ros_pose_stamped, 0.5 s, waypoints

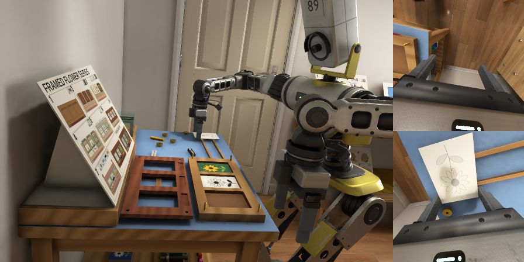R 313 -418 21, 0 0 -100, 20 98 0, 84. L 416 355 102, 0 0 -100, 25 97 0, 98. Base. Camera 783 739 403, -36 -89 -28, -93 34 10
right_pose: {position: {x: 0.3135, y: -0.4179, z: 0.0207}, orientation: {x: 0.103, y: 0.995, z: 0.000, w: 0.000}}
right_gripper: {position: 0.0840}
left_pose: {position: {x: 0.4158, y: 0.3550, z: 0.1020}, orientation: {x: 0.127, y: 0.992, z: -0.001, w: 0.000}}
left_gripper: {position: 0.0980}
base: {forward: 0.0000, left: 0.0000, turn_left: 0.000}

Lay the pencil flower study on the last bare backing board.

right_pose: {position: {x: 0.3246, y: -0.3801, z: 0.0694}, orientation: {x: 0.103, y: 0.995, z: 0.000, w: 0.001}}
right_gripper: {position: 0.0781}
left_pose: {position: {x: 0.4158, y: 0.3548, z: 0.1022}, orientation: {x: 0.127, y: 0.992, z: -0.001, w: 0.002}}
base: {forward: -0.0003, left: 0.0000, turn_left: 0.000}
